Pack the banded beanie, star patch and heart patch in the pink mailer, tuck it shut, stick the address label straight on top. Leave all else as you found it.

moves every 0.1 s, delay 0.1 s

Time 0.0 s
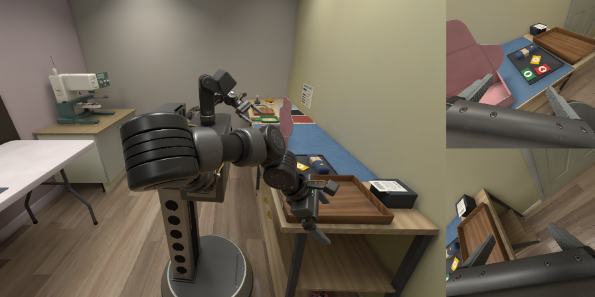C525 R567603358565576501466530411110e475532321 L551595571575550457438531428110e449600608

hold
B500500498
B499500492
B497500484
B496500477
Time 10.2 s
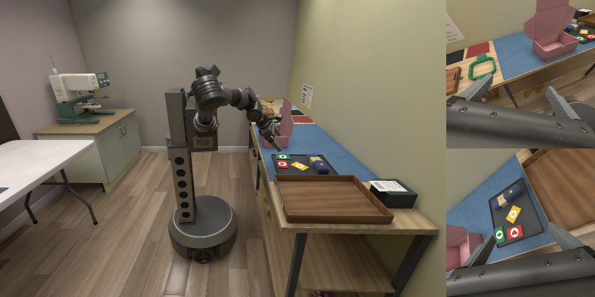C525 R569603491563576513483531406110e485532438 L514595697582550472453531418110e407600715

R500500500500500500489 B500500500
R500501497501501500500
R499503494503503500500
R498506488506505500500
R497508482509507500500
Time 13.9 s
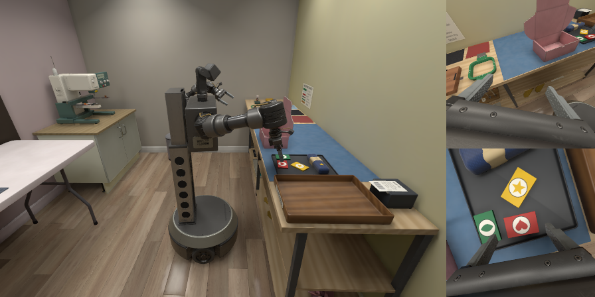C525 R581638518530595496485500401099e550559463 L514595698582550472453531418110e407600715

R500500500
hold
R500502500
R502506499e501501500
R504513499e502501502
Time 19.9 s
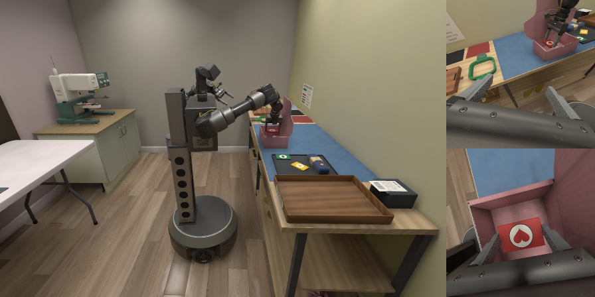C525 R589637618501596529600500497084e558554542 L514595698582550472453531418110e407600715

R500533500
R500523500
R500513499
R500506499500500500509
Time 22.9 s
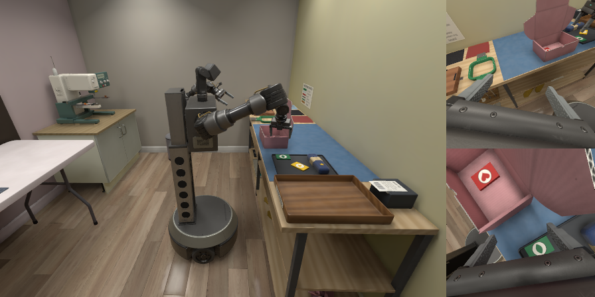C525 R590625559515594530591499458105e554546483 L514595697582550472453531418110e407600715

R512512448501514500500
R514513447500514499500
R514514447500514499500
R513514449501514499500e484512470
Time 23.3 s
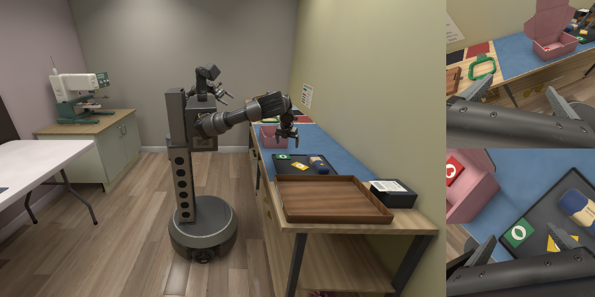C525 R596631534523594527578499438105e547553463 L514595697582550472453531418110e407600715

R513514449501514499500
R512511453501513499500
R510510461501511500500
R507507473500508500500
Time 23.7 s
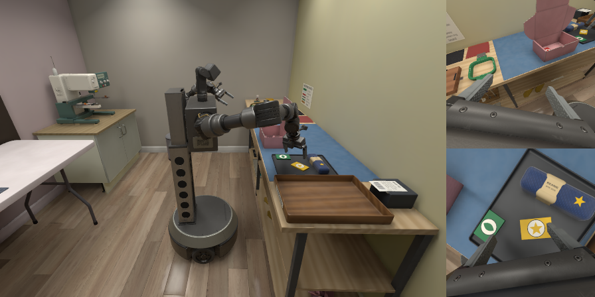C525 R601635516528593525567500425105e542557454 L514595697582550472453531418110e407600715

R504504484500504500500
R502501493
hold
R500500500
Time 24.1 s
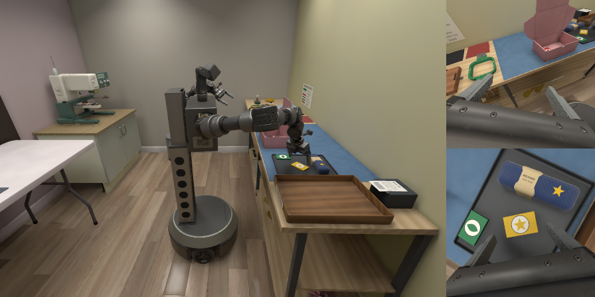C525 R604638508529593523561500421105e540560450 L514595698582550472453531418110e407600715

hold
hold
R502504501500501499500
R504509503
R506517505500501500500
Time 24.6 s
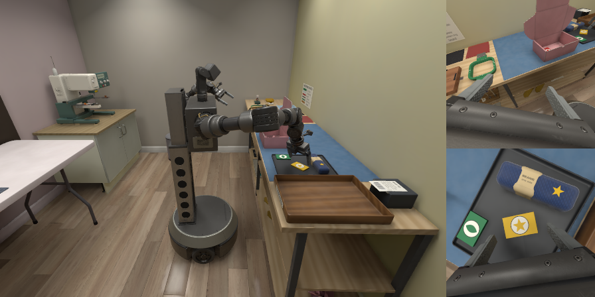C525 R604639508530593523560500420105e540560450 L514595697582550472453531418110e407600715

R508523506
R508523506
R506518504
R504511503
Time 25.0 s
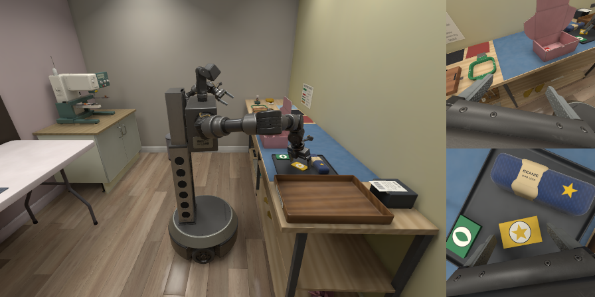C525 R607648511530593522560500420105e544564453 L514595697582550472453531418110e407600715

R502507501
R501503501
Re501497502
R500501500500500500477
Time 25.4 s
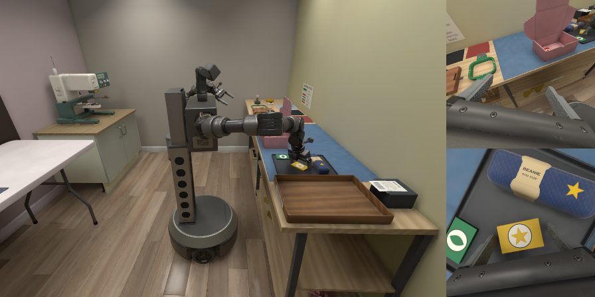C525 R608650511530593523560500420105e546566454 L514595697582550472453531418110e407600715

hold
hold
hold
hold
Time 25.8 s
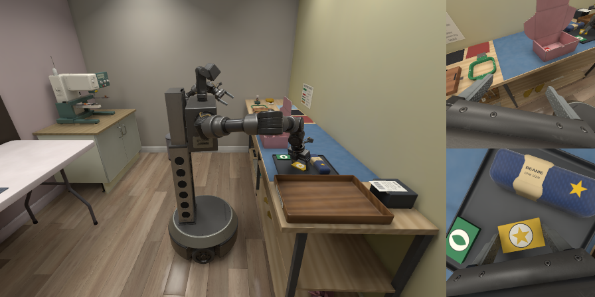C525 R608650511530593523560500420084e546566454 L514595698582550472453531418110e407600715

hold
R500500499
R500496499
R499490499
R498482499
R498477499
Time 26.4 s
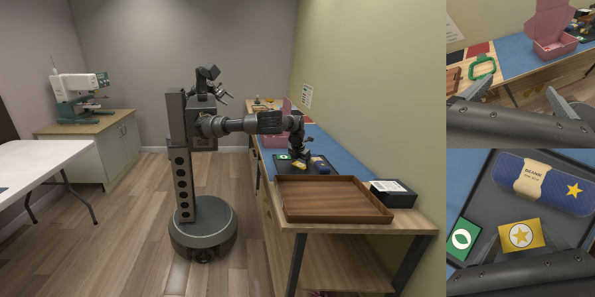C525 R608647511530593523560500420084e545565454 L514595697582550472453531418110e407600715

R498480499
R499486499
R500493499
hold
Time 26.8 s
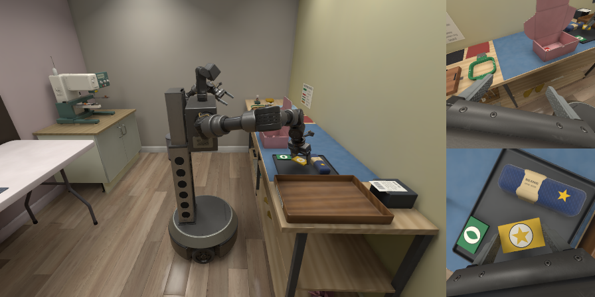C525 R607640510531593522560500420084e543561453 L514595698582550472453531418110e407600715

hold
R498499505500499500500
R496497511500497500500
R493493520499493501500
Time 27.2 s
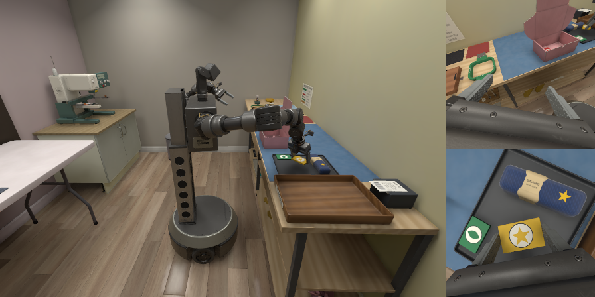C525 R607640512530593523560500420084e543560453 L514595697582550472453531418110e407600715

R490490529499490501500
R487487539499487501500e509485520
R485485545499485501500
R484483547498483501500
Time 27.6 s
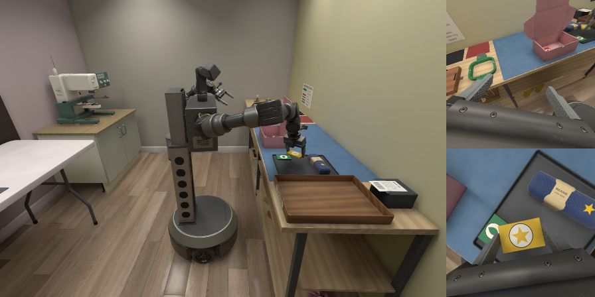C525 R602635525525593526572500431084e546556459 L514595697582550472453531418110e407600715

R483483548498483501500
R483484548499483501500
R484485548499484501500
R485485548499484501500e510484535
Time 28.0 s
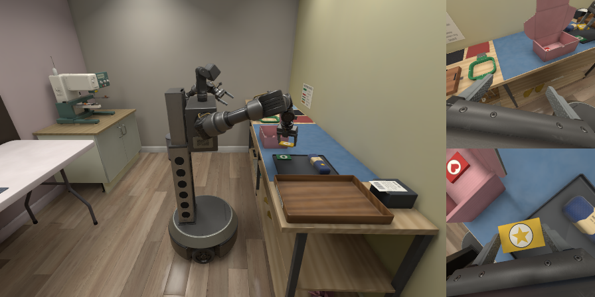C525 R594628545517594529587499451084e551550471 L514595698582550472453531418110e407600715

R487487548499485501500e509485538
R490490550499485501500e510489541
R494494551499486501500
R498497551499488500500
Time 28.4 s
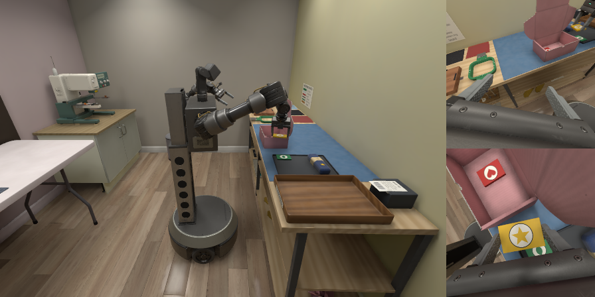C525 R589623566509595530596499472084e555544488 L514595698582550472453531418110e407600715

R500499551500489500500
R501501550500489501500
R501505547499490500500
R501512539499492500500
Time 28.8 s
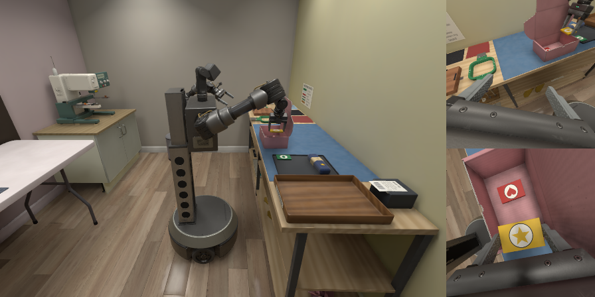C525 R588623588503595530599500488084e559544509 L514595698582550472453531418110e407600715

R501520530500494500500
R501531517501496500500
R500539507
R500540502500499500500
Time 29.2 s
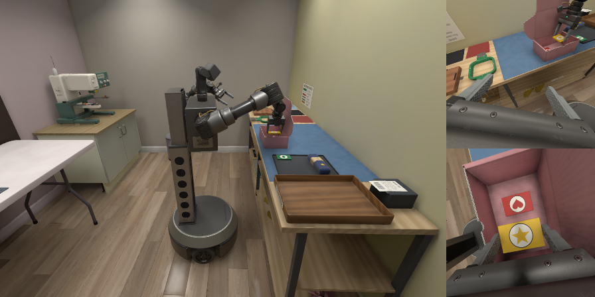C525 R588634599501596529600500497084e561550522 L514596698582550472453531418110e407600715

R500537500
R500528500
R500520500
R500511499
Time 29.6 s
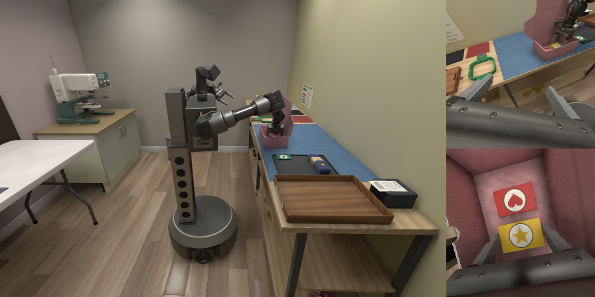C525 R588648600500596529600500497084e565559524 L514595698582550472453531418110e407600715

R500506499500501500509e500501501
hold
R499501500500500500500
hold
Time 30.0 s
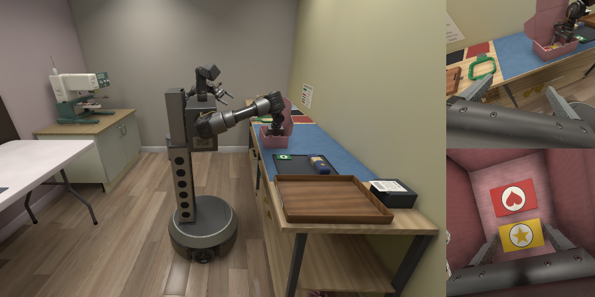C525 R588650599501596529600500497093e565561524 L514595698582550472453531418110e407600715

hold
hold
R500494500
R500488500
R500478500
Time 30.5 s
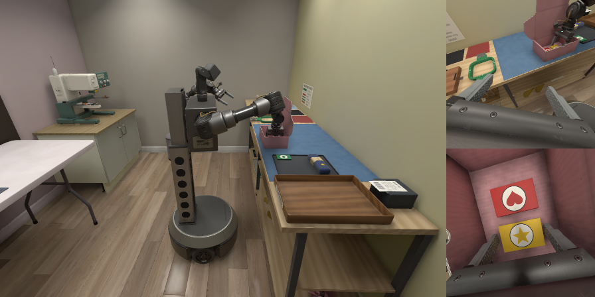C525 R588649599501596529600500497093e565559524 L514595698582550472453531418110e407600715

R500469499
R500459498
R500456494500500500489
R499462486500500499500
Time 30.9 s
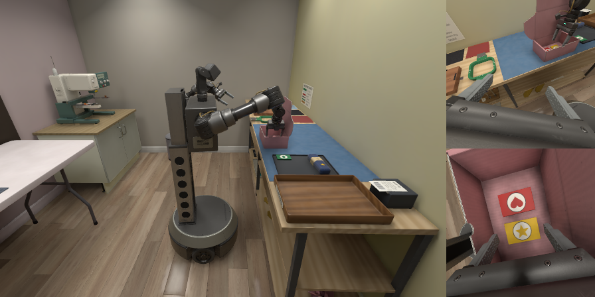C525 R588637599501596529600500497093e562553523 L514595698582550472453531418110e407600715

R499472475
R499483464500499499500
R499492455500499499500
R499498449500499498500
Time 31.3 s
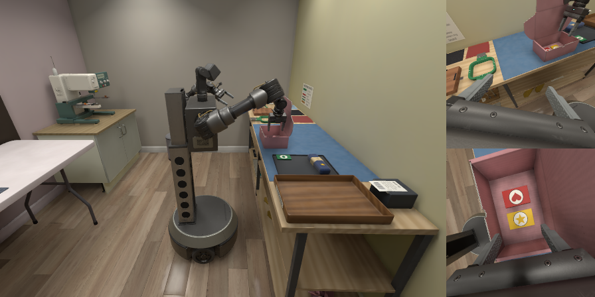C525 R588624587502596529600498497082e558544508 L514595698582550472453531418110e407600715

R500500448499500498500e490495454
R503501449499500498500e489496458
R508502451499499498500e489499461
R515504453499499498500e491503467
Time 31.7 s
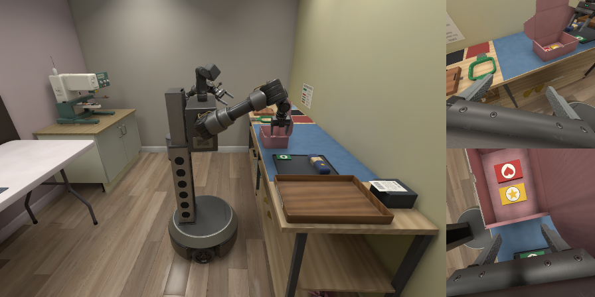C525 R589623568505596529600495498082e555542493 L514595697582550472453531418110e407600715

R522505454500499498500e493506472
R527506456500499497500e494506477
R530507457499500497500
R531507458499500497500
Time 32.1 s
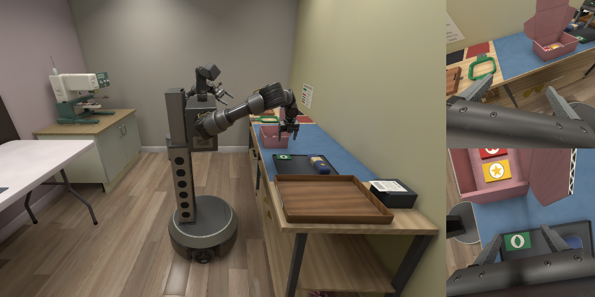C525 R598626548508595529600492499082e552544480 L514595697582550472453531418110e407600715

R531507457499499497500
R531507458499499496500
R532507457499500496500e502515489
R531507457499500497500e504516492
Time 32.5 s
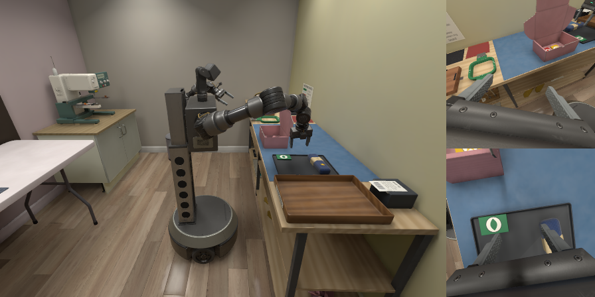C525 R611629530512595528599487500082e552548475 L514595698582550472453531418110e407600715

R530507459500499497500e505516494
R527506464500499497500e505515496
R522505469499500497500e505512499
R515503479499500498500
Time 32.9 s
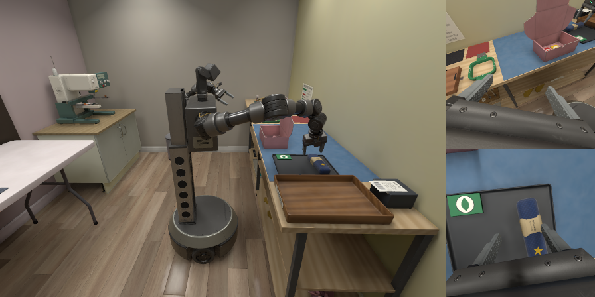C525 R625631513516595529599483502082e554555472 L514595697582550472453531418110e407600715

R509502488
R505500495
hold
R500500500
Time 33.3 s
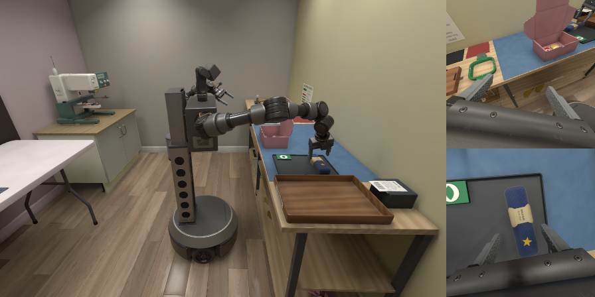C525 R629632507517594528598482502082e555557473 L514595698582550472453531418110e407600715

hold
R500501500
R501505501
R503511503
R505520505
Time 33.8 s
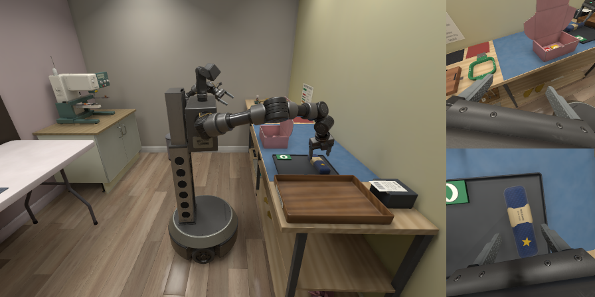C525 R630633507517594528598481502082e555558473 L514595697582550472453531418110e407600715

R507526507
R507527507
R506522506500500499500
R503514504
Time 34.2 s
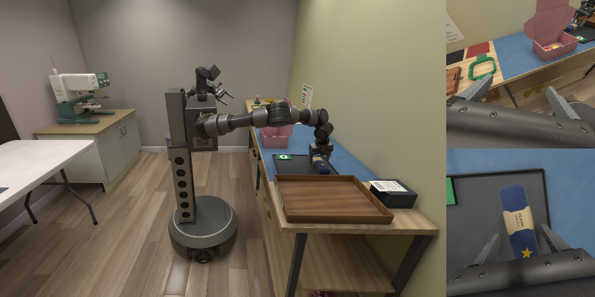C525 R632643510517595528598482502082e559564476 L514595697582550472453531418110e407600715

R501508502
hold
R500501500
R500500500500500500478
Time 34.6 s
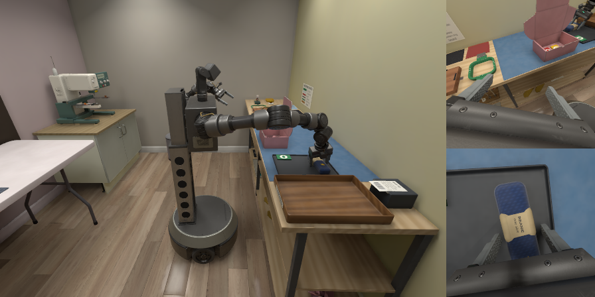C525 R633647511518594528598481502082e560566476 L514595697582550472453531418110e407600715

hold
hold
hold
hold
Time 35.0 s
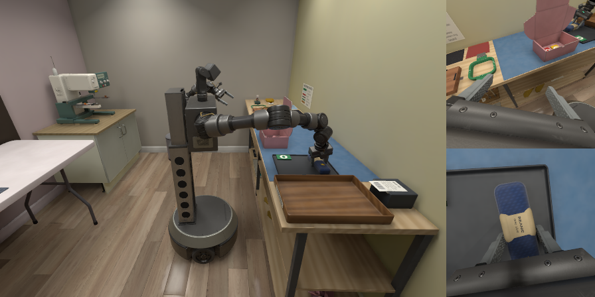C525 R633647511518594528598481502063e560566476 L514595697582550472453531418110e407600715

R500495499
R499489499500500500496
R499482499
R499477498
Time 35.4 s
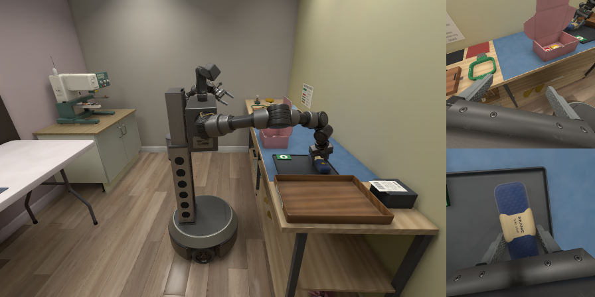C525 R633644511518594528598481502063e559565476 L514595697582550472453531418110e407600715

R499479498
R499486499
R499493500
hold
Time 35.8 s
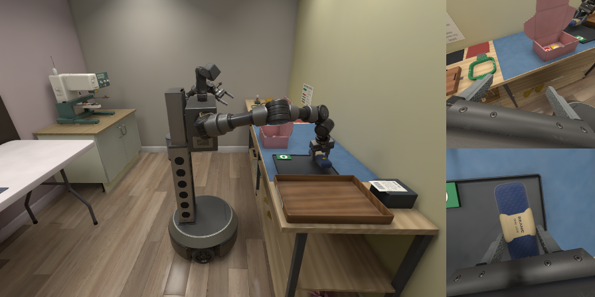C525 R633637510518594528598481502063e558561476 L514595698582550472453531418110e407600715

hold
hold
R496498502
R491496506
R483491512
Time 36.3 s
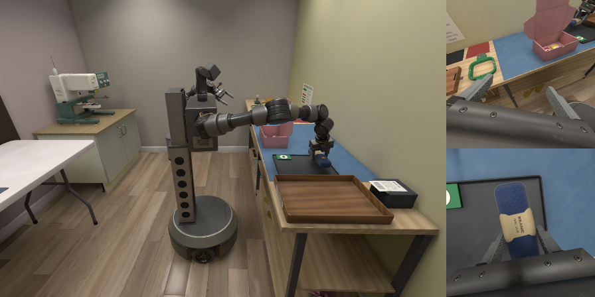C525 R631636511518594528598481502063e557559475 L514595697582550472453531418110e407600715

R475488517
R468484522
R463482527500501501500
R460481529
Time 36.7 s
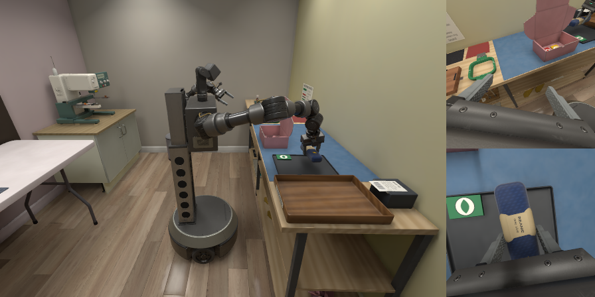C525 R618630520518594527598481501063e552554469 L514595697582550472453531418110e407600715

R458482530
R459485530
R460486531501501500500
R465489534e496486507
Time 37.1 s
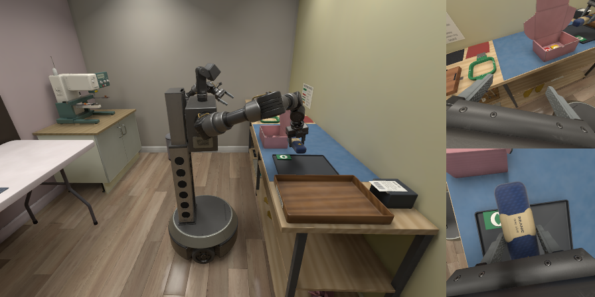C525 R600623533519594527598480500063e548549466 L514595697582550472453531418110e407600715

R470491537
R480494542500500501500
R488496547
R496499551
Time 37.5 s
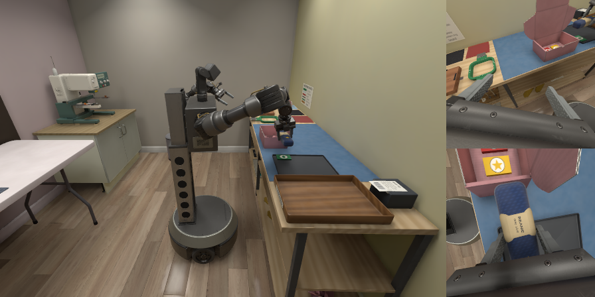C525 R591620547519594527598481499063e549545472 L514595697582550472453531418110e407600715

R500499553500501500500
R502500554
R502500554
R502500553e509497550
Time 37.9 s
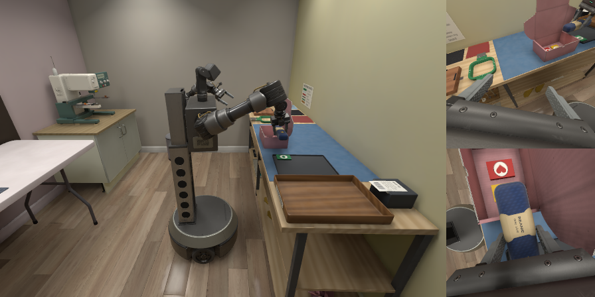C525 R590621570518595527598481498063e555543491 L514595697582550472453531418110e407600715

R502499552
R502499553501501499500
R502501551
R502508543500501500500
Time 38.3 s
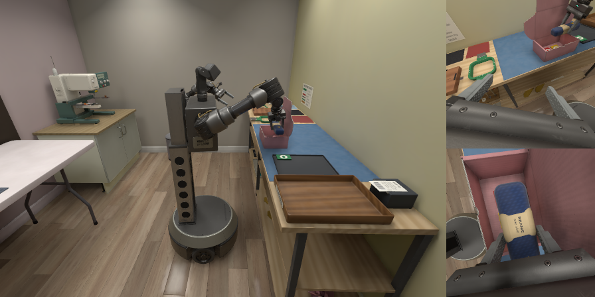C525 R590620592519594527598481497063e558543513 L514595698582550472453531418110e407600715

R501515535
R501526524
R501534513
R500537505
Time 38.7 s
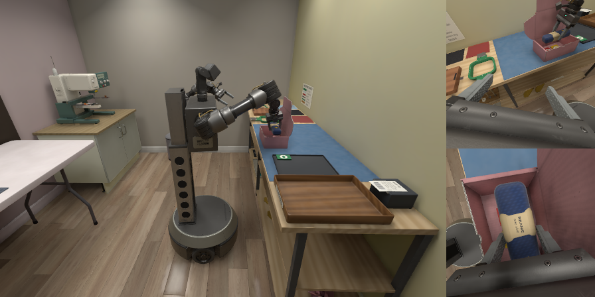C525 R591629606519595526598481497063e559548529 L514596698582550472453531418110e407600715

R500535501
R500529499
R500521500
R499512500
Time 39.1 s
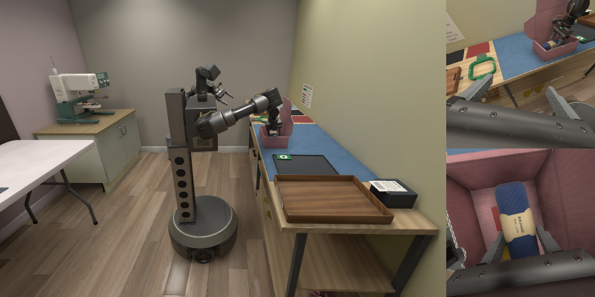C525 R591643607519594527598481497063e563557531 L514595698582550472453531418110e407600715

R500505499500500500510
R500502499500500500509
hold
hold
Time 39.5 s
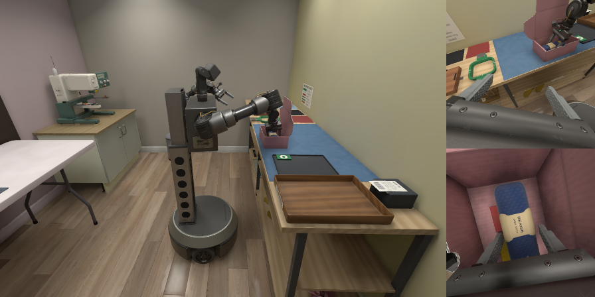C525 R591645607519594527598481497072e563560531 L514595698582550472453531418110e407600715

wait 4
R500494500 L504501497501501501460
R499487499 L510502494501503502460
R499476496500500501500 L520503489502507504460
R500466493500500502464 L529504485504510505460
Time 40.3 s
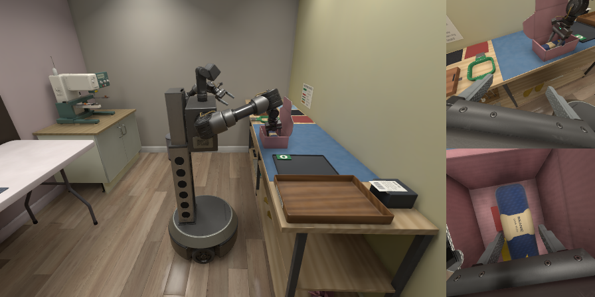C525 R590643607519594527598481497072e563558531 L516596696581551470451531419104e409599717

R500458486500500503500e490471487 L538505480505512507460
R499455478499500504500 L543506477506514508460
R499458470499500505500 L545507475506515509500
R499462462500500505500 L546507475506515509500
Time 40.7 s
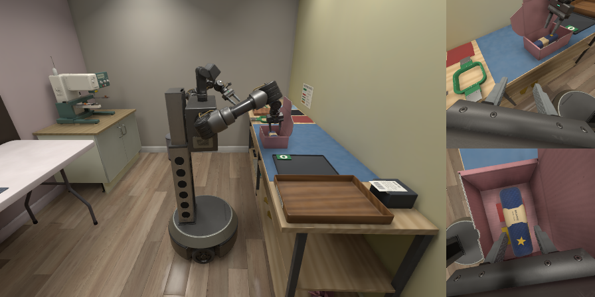C525 R590626601516595526599485497047e559547525 L531598689569561461434530431047e431588730

R500468456500500505500 L545506476507514508500
R500471452499500505500 L545506476507515508500
R500472451499500505500 L545506476506515509500e592492492
R501473451499500505500 L545506476506515509500e578480485
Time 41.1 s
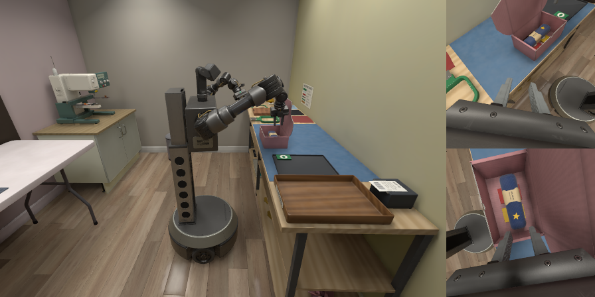C525 R591611583509596526600492497036e555539509 L551601679550573453417525450036e471584737

R503474454499500504500 L544505477507515508500e566470479
R506475459499500504500 L544505477507514508500e560464473
R514479471499500503500 L545505478507514508500e558461466
R523484484499500502500 L546506479507515508500e556460459
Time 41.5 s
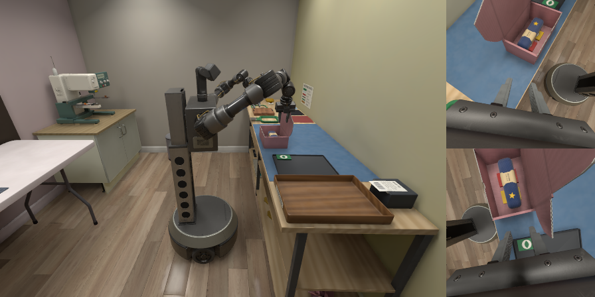C525 R593599562502597525600498497036e549532497 L573604668525584451404515475036e508569725

R528490497 L546506481506514508500e554460451
R529494505500500501500 L545506482506513508500e551459442
R522497506 L545505485505511506500e547461434
R514498503 L544503489504508504500e541467430
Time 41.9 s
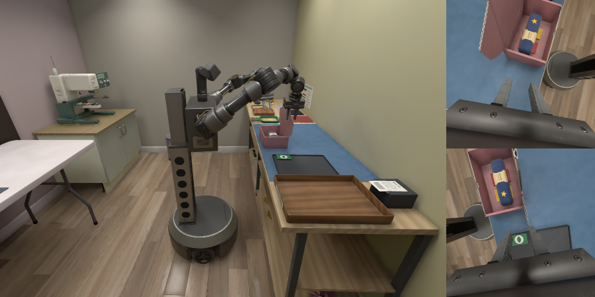C525 R603595561500597524600500497036e550531506 L589607661506589455400504495036e526556709

R506499501 L540501494502504502500e532478437
L534500498501502500500e524488448
L524500502e515496466
L515499503
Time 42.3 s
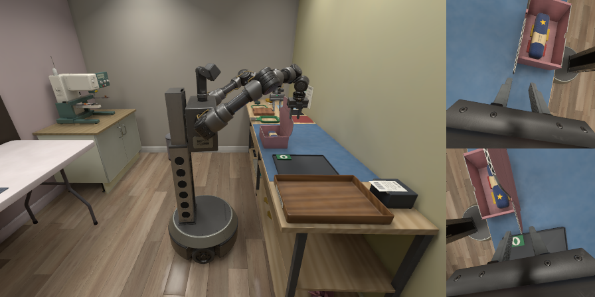C525 R607594562500597524600500497036e551532512 L606609658498590457400499503036e542546682

L507499503
hold
hold
hold
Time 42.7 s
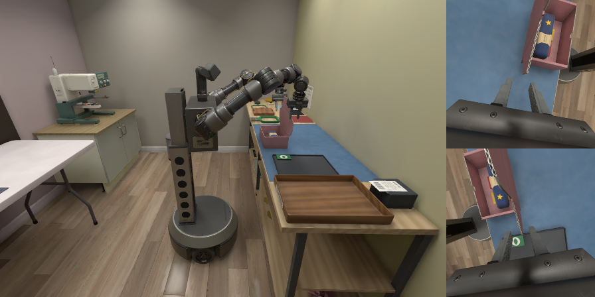C525 R607594562500597524600500497036e551532511 L610609658498591458400500503036e545546677

R500504500500500500488 L500500497500500500488
R500509501 L500500493
R501516503 L499501487e496497505
R501521504 L499502483
